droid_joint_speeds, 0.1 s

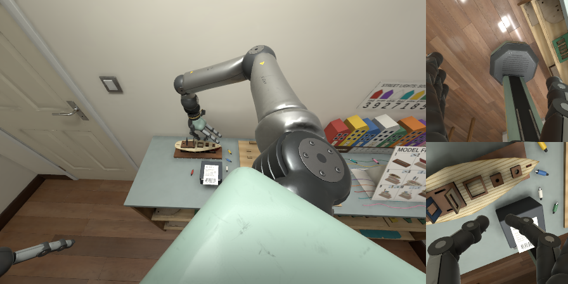R joints 105 56 -124 91 -78 10 -79, 488 -435 186, -16 -7 -99, -92 -36 17, 20, tips 0 -19 145, 23 103 129, 0 18 147, -23 102 129. L joints 125 45 -122 127 -71 16 -103, 432 223 303, 0 0 -100, 0 -100 0, 126, tips 0 76 145, 23 -74 147, 0 -74 147, -23 -74 147. Torso joints 840. Base. Head -51 49. Camera 105 -61 764, 41 -51 -75, -78 -63 0

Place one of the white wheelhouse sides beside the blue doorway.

[0.02, 0.64, 0.08, 0.68, -0.08, -0.26, 0.80, 0.84, 0.000, 0.000, 0.000, 0.000, 0.000, 0.000, 0.000, 0.000, 0.000, 0.000, 0.000, 0.000, 0.00, 0.00, 0.00, 0.00, 0.00, 0.00, -0.01, 0.00, 0.000, 0.000, 0.000, 0.000, 0.000, 0.000, 0.000, 0.000, 0.000, 0.000, 0.000, 0.000, 0.000, 0.000, 0.000, 0.00, 0.00, 0.00]
